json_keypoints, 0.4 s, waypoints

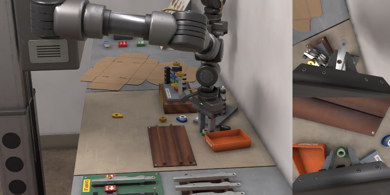R 539 -126 13, 0 0 -100, -45 89 0, 40. L 615 231 187, 0 0 -100, 81 -58 0, 23. Base. Camera 264 -1599 730, 5 93 -37, 100 -6 -2
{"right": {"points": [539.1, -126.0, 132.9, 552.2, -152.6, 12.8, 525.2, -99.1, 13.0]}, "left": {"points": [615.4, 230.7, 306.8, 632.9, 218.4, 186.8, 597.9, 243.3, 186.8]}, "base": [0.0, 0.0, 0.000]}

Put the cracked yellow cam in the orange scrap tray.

{"right": {"points": [543.4, -113.5, 227.3, 562.6, -136.5, 107.3, 524.5, -90.2, 107.3]}, "left": {"points": [615.2, 230.9, 307.4, 628.7, 221.2, 187.5, 601.8, 240.4, 187.4]}}
